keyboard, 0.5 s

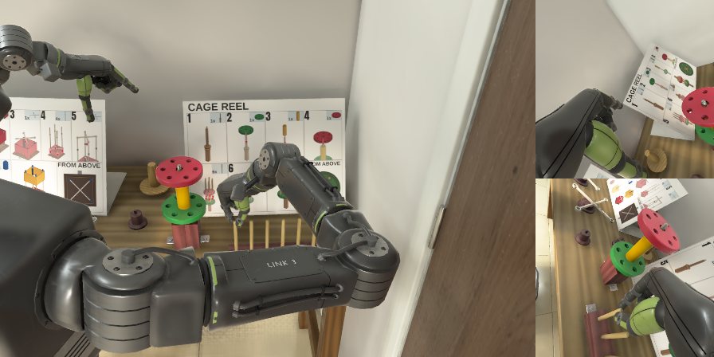R -66 701 783, 0 100 -1, -80 0 60, 0, tips 15 37 125, 16 55 126, 6 44 67, -10 41 60, -22 40 54. L -332 488 923, 22 96 19, -73 29 -62, 69, tips 15 11 123, 15 -103 125, 6 -43 74, -10 -40 66, -21 -39 60. Base. Camera 836, 1 60 80, 100 -1 0

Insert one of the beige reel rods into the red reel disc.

R> a7 r61 w3 L> x38 thumb 0 -25 1 index 0 21 0
